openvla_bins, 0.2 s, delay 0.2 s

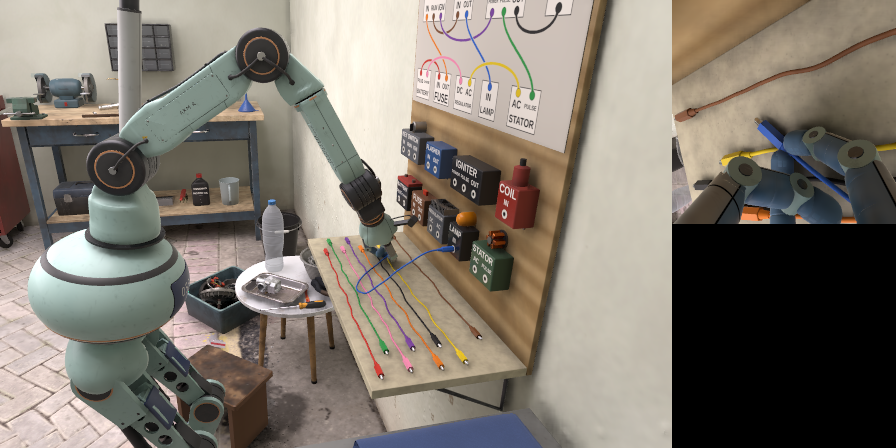R 136 77 1248, 32 61 72, -52 75 -40, 16, tips 0 28 103, 9 4 144, -9 4 145. Base. Camera 547, 1 -93 -37

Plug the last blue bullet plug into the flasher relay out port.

128 128 128 128 128 128 0 128 128 128 127 126 127 130 127 127 128 128 128
